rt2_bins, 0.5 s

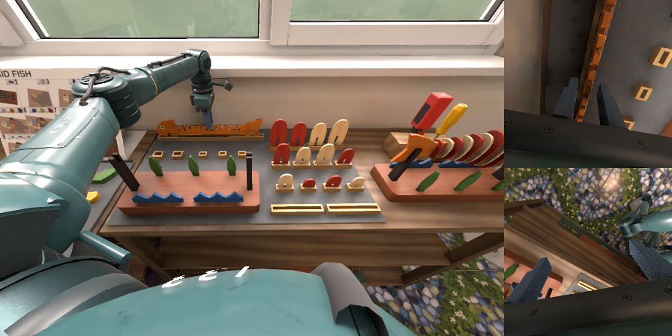R 312 -380 985, 1 0 -100, -94 35 -1, 110. L 609 413 803, 0 1 -100, -92 -39 -1, 28. Base. Head 22 45. Camera 105 31 1173, 66 27 -71, 38 -93 0

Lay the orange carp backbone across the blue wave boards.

0 128 128 128 128 128 128 0 128 127 104 127 128 129 214 128 128 128 128 128
